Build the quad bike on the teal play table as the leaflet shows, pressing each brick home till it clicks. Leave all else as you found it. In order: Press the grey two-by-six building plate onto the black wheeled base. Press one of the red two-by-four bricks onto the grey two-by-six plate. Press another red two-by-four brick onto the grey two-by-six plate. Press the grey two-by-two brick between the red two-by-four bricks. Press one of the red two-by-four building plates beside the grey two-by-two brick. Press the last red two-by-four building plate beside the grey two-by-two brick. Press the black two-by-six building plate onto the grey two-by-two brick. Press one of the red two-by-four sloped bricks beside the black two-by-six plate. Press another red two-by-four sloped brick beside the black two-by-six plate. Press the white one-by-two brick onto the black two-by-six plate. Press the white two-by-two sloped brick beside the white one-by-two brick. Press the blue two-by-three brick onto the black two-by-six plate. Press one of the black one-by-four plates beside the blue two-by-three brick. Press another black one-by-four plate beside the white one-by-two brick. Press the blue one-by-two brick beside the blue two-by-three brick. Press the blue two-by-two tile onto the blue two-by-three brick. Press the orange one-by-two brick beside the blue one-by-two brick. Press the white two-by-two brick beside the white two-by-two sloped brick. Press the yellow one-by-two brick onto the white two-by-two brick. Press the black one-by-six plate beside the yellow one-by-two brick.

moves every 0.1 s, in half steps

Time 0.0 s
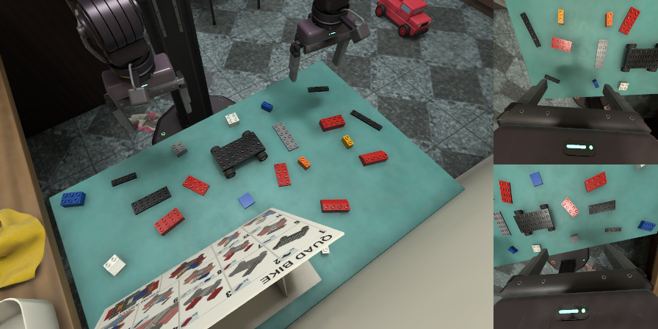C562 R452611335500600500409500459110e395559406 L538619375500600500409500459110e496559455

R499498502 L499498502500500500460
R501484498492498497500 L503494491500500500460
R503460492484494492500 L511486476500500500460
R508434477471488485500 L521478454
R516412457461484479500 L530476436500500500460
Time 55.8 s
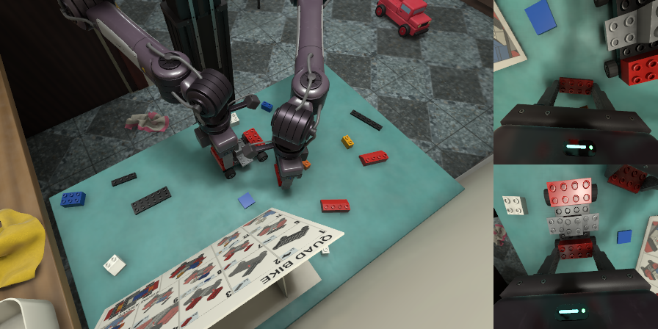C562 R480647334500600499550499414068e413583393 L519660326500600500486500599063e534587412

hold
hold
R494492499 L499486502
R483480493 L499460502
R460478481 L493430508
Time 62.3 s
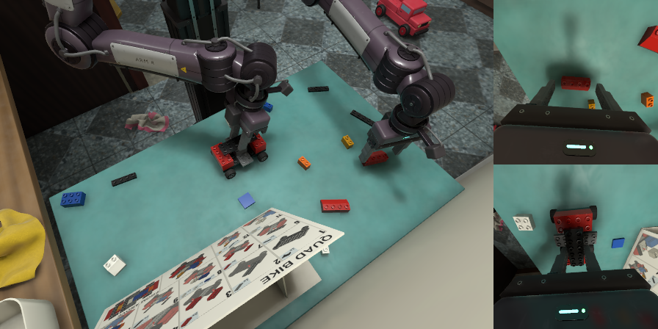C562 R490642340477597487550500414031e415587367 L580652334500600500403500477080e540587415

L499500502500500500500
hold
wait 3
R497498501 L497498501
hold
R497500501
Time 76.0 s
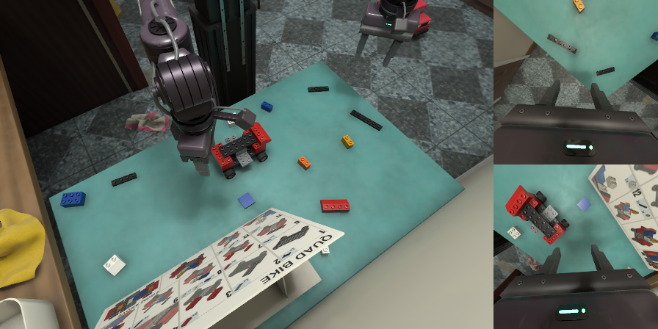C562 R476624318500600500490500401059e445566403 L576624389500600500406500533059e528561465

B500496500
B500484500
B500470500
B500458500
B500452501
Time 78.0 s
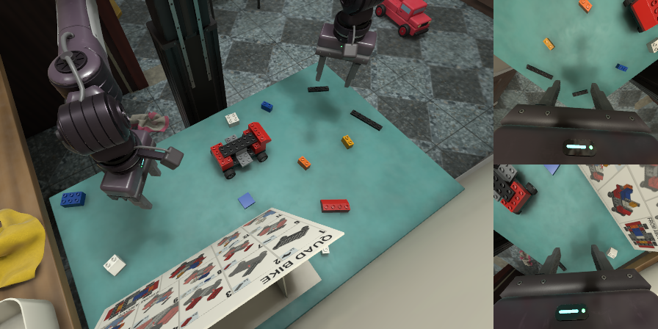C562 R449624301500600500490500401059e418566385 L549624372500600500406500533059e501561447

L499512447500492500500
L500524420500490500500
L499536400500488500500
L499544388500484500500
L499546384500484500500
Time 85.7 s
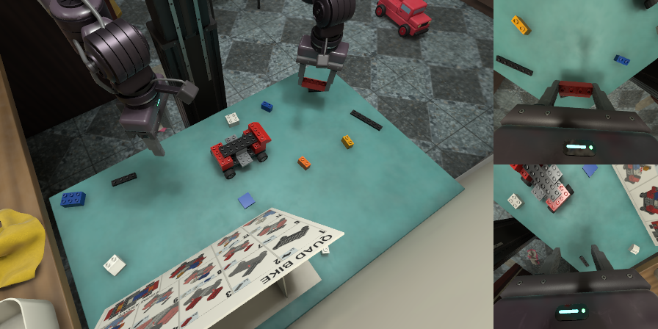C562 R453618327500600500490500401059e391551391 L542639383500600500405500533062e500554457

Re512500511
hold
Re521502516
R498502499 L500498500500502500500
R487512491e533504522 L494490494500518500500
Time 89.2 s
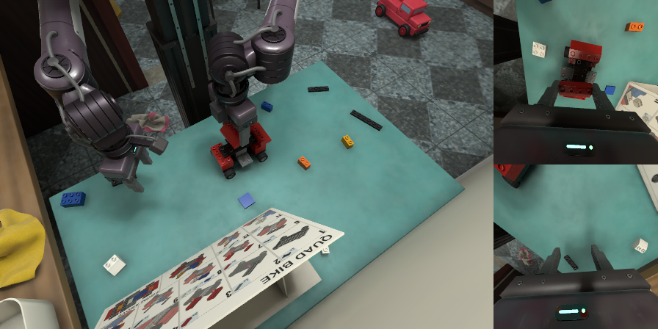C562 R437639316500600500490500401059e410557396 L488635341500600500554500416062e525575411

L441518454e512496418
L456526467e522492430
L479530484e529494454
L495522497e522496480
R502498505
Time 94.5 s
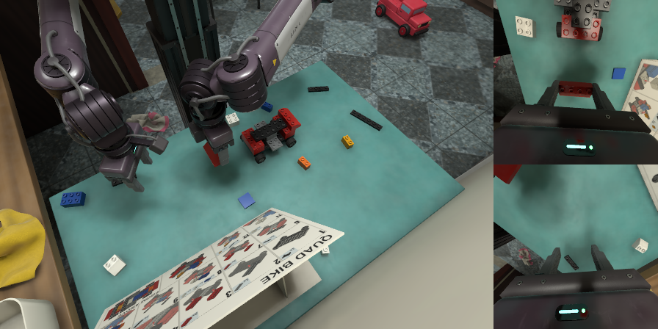C562 R437639316500600500490500401059e410556396 L478641333500600499549499413062e533571389

Le533476443
L501498503500500500500e534470441
Le543456423
Le535454430
Le525456441
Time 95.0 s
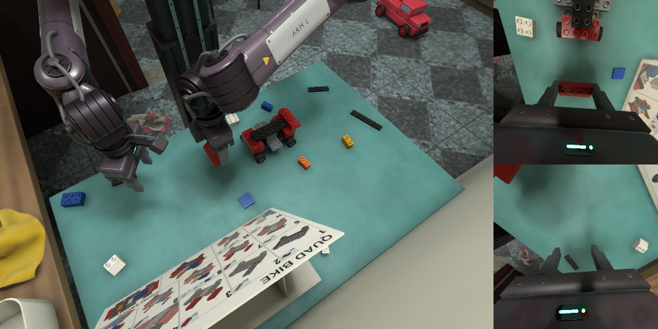C562 R437639316500600500490500401059e410557396 L478641333500600499549499413062e542563373

Le521452441
L499498502e514448440
Le509444441
Le504440443
L501486503e501444451
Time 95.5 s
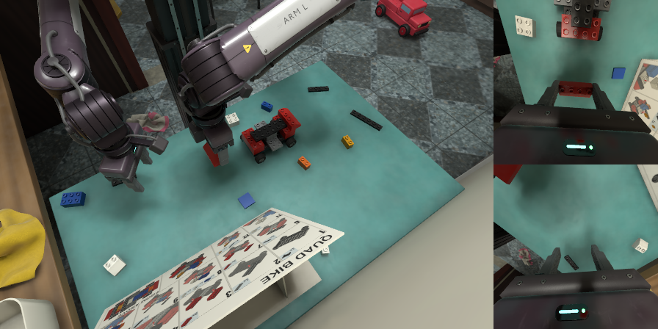C562 R437639316500600500490500401059e410556396 L478641333500600499549499413062e545548357

L501468503e505458469
L501446503e510470481
L499430502e511460476
L499428502500500500500e506442467
L499434502e501434464
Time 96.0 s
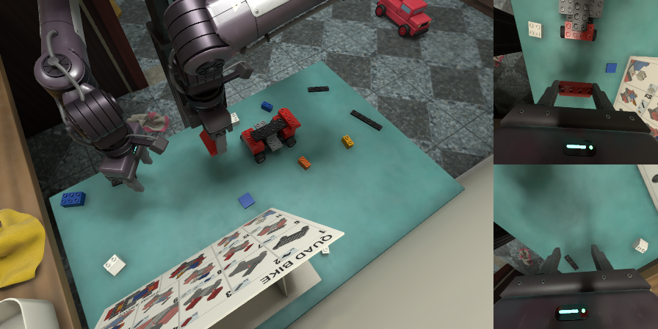C562 R437639316500600500490500401059e410556396 L478627333500600498549499413062e547536348

L501454503e499446472
L501474503e500466484
L501488503e500480491
hold
hold
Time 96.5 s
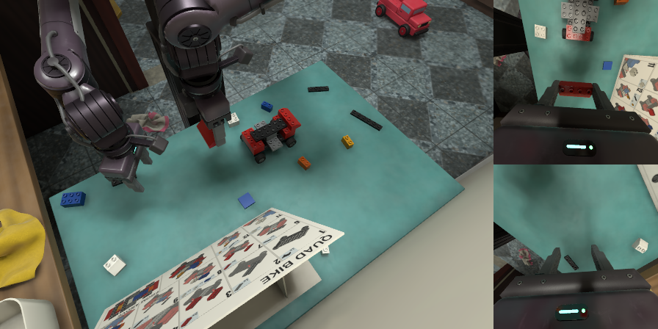C562 R437639316500600500490500401059e410557396 L478620333500600499549499413062e547527344

hold
hold
R515494510 L513502509
R532490522 L531512519
R543492530 L550540529
R550498534 L563566539
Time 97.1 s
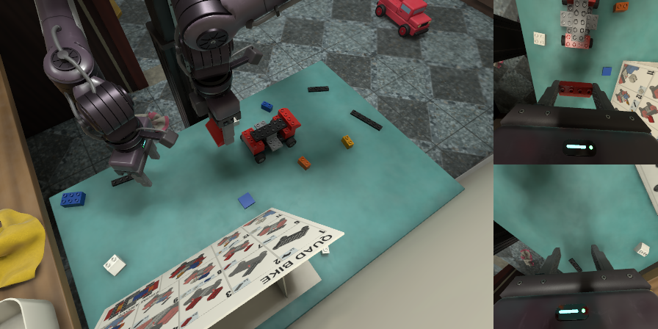C562 R443638320500600500490500401059e403555395 L484624336500600499549499413062e552528347

R542504527 L567574540
R526508519 L560568537
R512506511 L543552525
L527536517
L513518509
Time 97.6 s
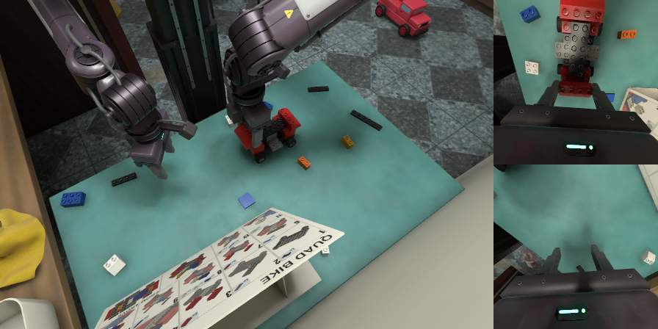C562 R449639324500600500490500401059e395554389 L498641344500600499549499413062e562533355

hold
hold
L499502502
L497506501502500501500
L499508502
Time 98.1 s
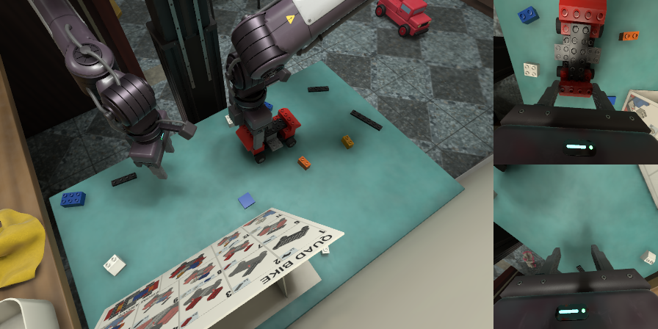C562 R449639324500600500490500401059e395554389 L498642344500600500549500413062e562534355

L498508504
L500504504
hold
L503500504
hold
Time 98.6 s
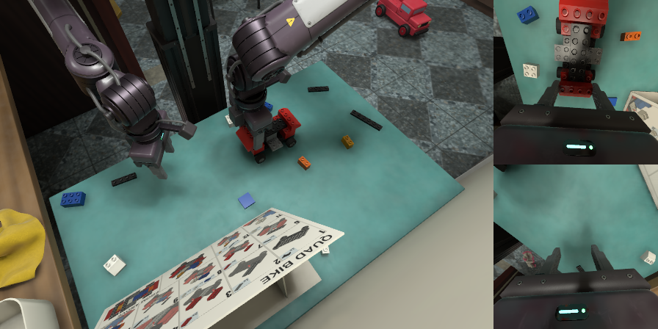C562 R449639324500600500490500401059e395554389 L498643345500600500549500413062e562535355

L501502503
L499506502
L499514502
L502520501
L504518502
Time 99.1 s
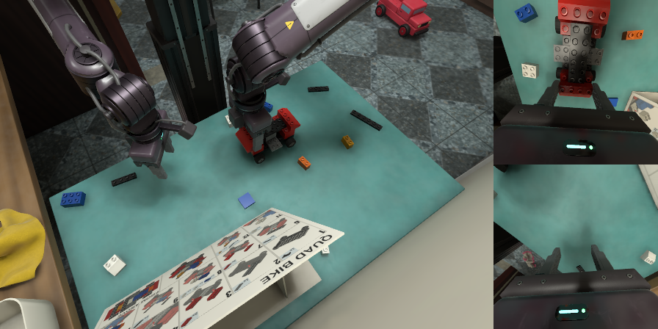C562 R449639324500600500490500401059e395554389 L498644344499600500549500413063e561535355

L505514503
L504508505
L503502504
L503500504
hold
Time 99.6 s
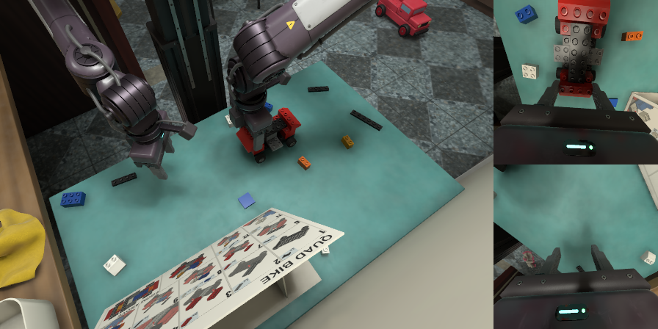C562 R449639324500600500490500401059e395555389 L498644345500600500549500413062e562535355

hold
hold
hold
L499500502500500500510
L499500502500500500508
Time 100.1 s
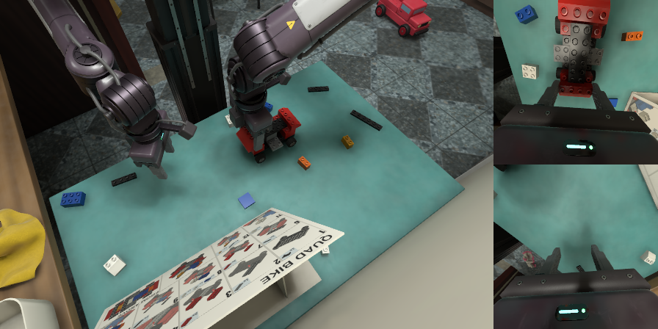C562 R449639324500600500490500401059e395554389 L498644345499600500549500413062e562535355

hold
hold
L502494501500498500500
L502474501500492500500
L501450503503484499500
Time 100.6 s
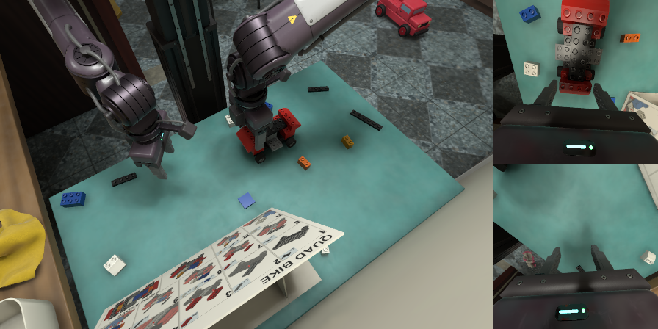C562 R449639324500600500490500401059e395554389 L499641345500600500553500415070e562534355

L504430502505464498500
L505418498507444499500
L513414493509436500500
L522420485509434500477e529452497
L538448468509432500500e532454504
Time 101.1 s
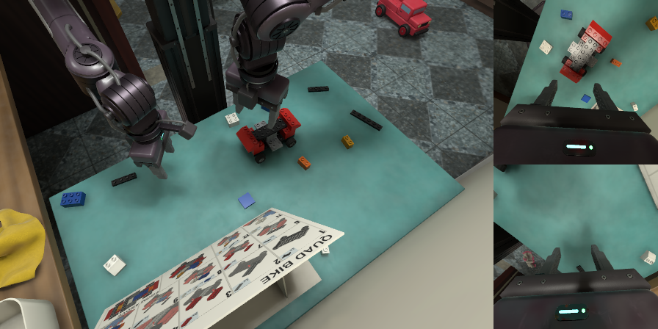C562 R449639324500600500490500401059e395554389 L502619342498600506589505454070e569526356

L551480455510432503500e536478522
L556514451509434505500
L553536447506434506500
L550544445505434507500
L546544441505434507500
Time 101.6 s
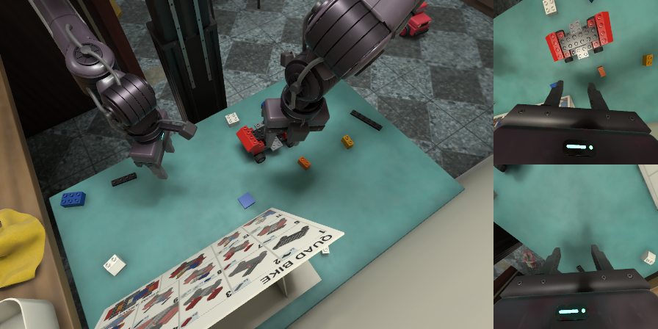C562 R449639324500600500490500401059e395554389 L517626327487599510598512517047e577527363

L543542437504434509500
L538538434502436508500
L537536431501436507500
L534536428500434509500
L533534422500434509500
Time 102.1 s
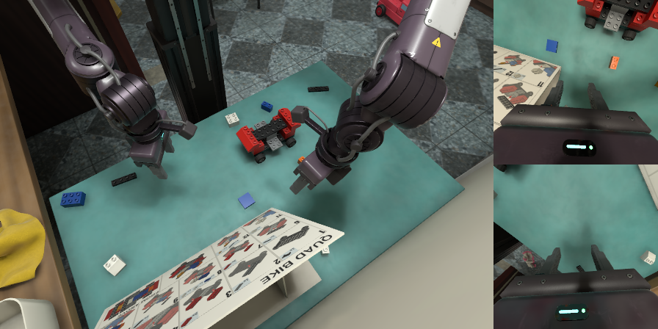C562 R449639324500600500490500401059e395554389 L527637307475597500567517572047e574535366

L531532421498434508500
L531532421495434509500
L533532422495436509500
L532530424494438506500
L528528431494442506500
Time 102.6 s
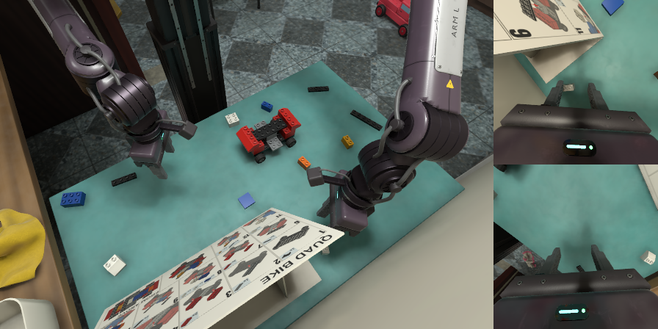C562 R449639324500600500490500401059e395554389 L536646285473595481513523597047e565542363

L520524450495458504500
L512518470496474503500
L505508487496488500500
hold
R501498503
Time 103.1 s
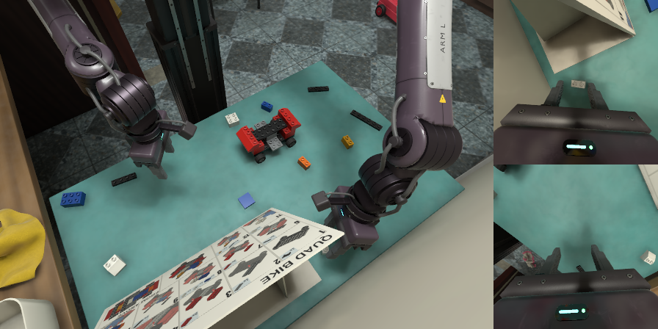C562 R449639324500600500490500401059e395554389 L538650279475594475496525597047e559545360

L501498503500500500500
hold
hold
L497498501
L497502501
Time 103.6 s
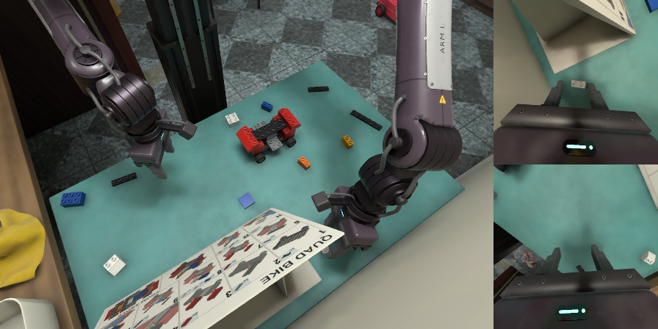C562 R449639324500600500490500401059e395554389 L538650279475594475496525597047e558545360

L499514502
L500524504
L498528504
L499524502
L499514502
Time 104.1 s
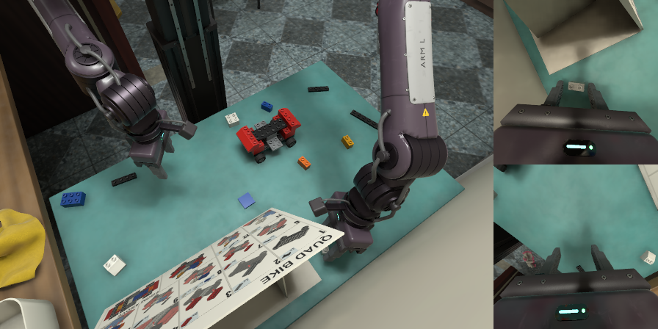C562 R449639324500600500490500401059e395554389 L538656279475594475496525597047e550546357

hold
hold
L500496504500500500473
hold
hold
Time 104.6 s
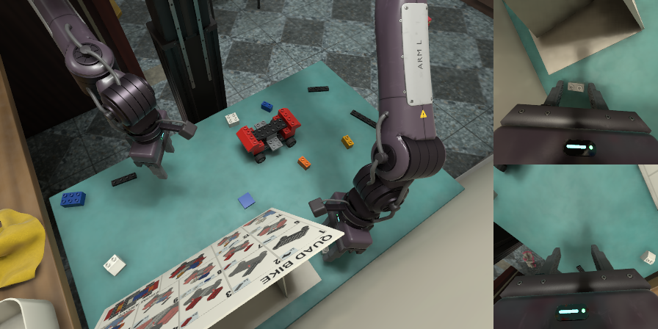C562 R449639324500600500490500401059e395554389 L538657279475594475496525597047e548546356

hold
hold
hold
hold
hold
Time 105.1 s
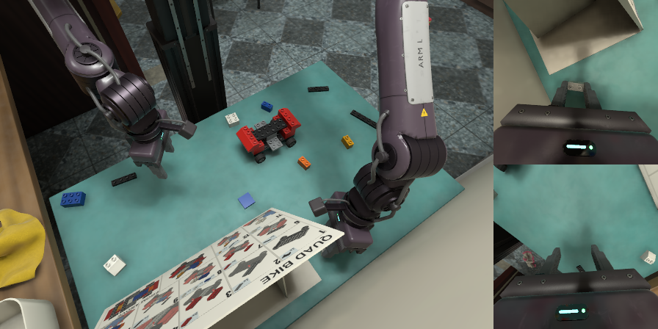C562 R449639324500600500490500401059e395554389 L538656279475594475496525597031e549546356

hold
hold
hold
L492492519
L486482535
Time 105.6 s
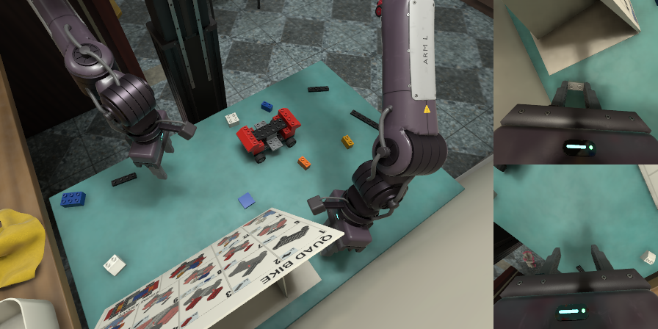C562 R449639324500600500490500401059e395554389 L538655280476594475496525597031e553546358

L474484565
L465486581
L456492599e555524588
L451496603
L456502594
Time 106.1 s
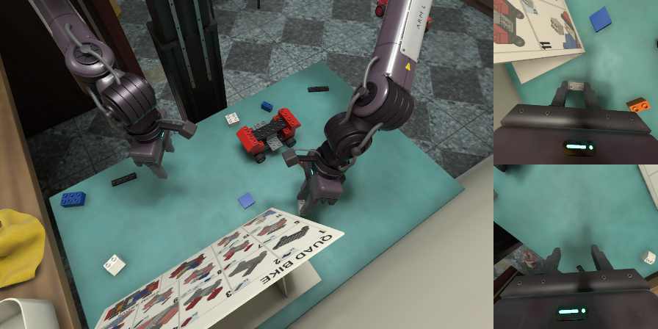C562 R449639324500600500490500401059e395554389 L527652305475594475496525597030e571552381

L464506580
L475514555
L485518533500502500500
L491514516
L496506507
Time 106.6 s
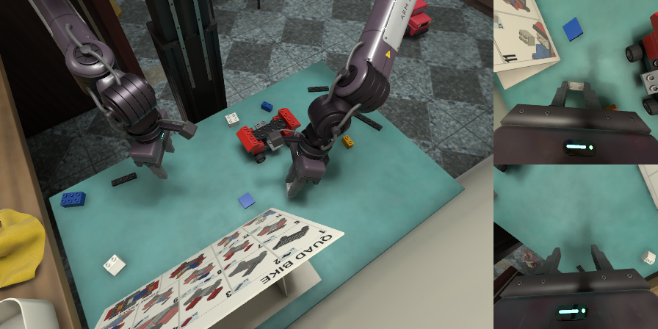C562 R449639324500600500490500401059e395554389 L522655314475593474496526597030e573554390

hold
hold
L499498502500500500500
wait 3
L500498500500500500510
L500500500500500500509
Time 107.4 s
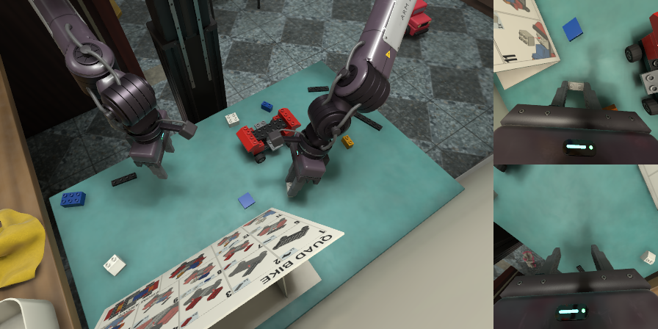C562 R449639324500600500490500401059e395554389 L522655314475593475496525597030e573554390

hold
hold
L498492504
L499474506502496501500
L502454513503490499521
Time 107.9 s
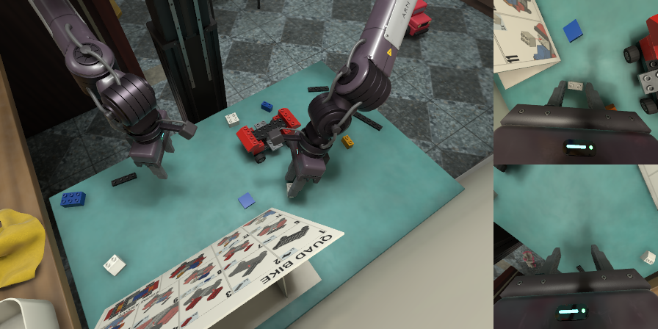C562 R449639324500600500490500401059e395554389 L522653315475594475495525597039e574553391

L512436532507476495500
L524430556510464494500
L536442581510456494500
L544462601513452493500
L548478610513452493500
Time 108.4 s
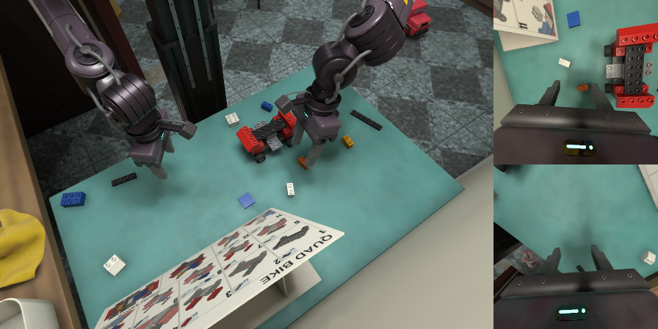C562 R449639324500600500490500401059e395554389 L529637332489597477464518592060e582549406

L549486612514454496500
L548490614514454496500e523460576
L548492614515454497500e520454572
L546490613514454499500e517448570
L546490613513454500500
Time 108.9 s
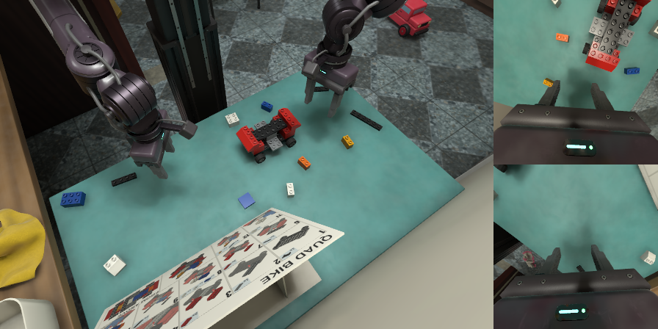C562 R449639324500600500490500401059e395554389 L543634362500599487428509569060e588537428

L544494612513454500500
L541500606514456503500
L533510590512462504500
L525518568508470502500
L514526542506480501500
